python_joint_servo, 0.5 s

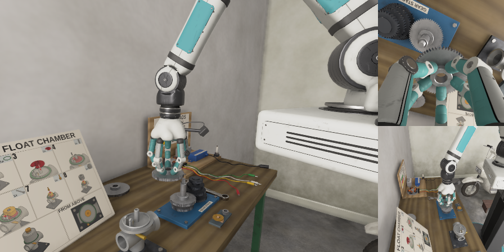R joints -33 31 121 1 28 -46, 429 244 157, 0 1 -100, 20 98 1, 30, tips 0 -23 146, 22 -7 146, 14 19 146, -13 19 146, -21 -7 146. Torso joints 855. Base. Camera -99 594 400, 77 -61 -18, -62 -79 4
arm.servo_j([-0.580, 0.533, 2.114, 0.012, 0.489, -0.802])
arm.gripper.move(0.030)
arm.move_thumb(0.000, -0.023, 0.146)
arm.move_index(0.022, -0.007, 0.146)
arm.move_middle(0.014, 0.019, 0.146)
arm.move_ring(-0.013, 0.019, 0.146)
arm.move_little(-0.021, -0.007, 0.146)
torso.move(0.855)
base.move(0.000, 0.000, 0.000)

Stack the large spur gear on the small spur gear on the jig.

arm.servo_j([-0.483, 0.499, 2.210, 0.002, 0.430, -0.771])
arm.gripper.move(0.015)
arm.move_thumb(0.000, -0.001, 0.133)
arm.move_index(-0.006, 0.002, 0.127)
arm.move_middle(-0.004, -0.006, 0.126)
arm.move_ring(0.004, -0.006, 0.126)
arm.move_little(0.006, 0.002, 0.127)
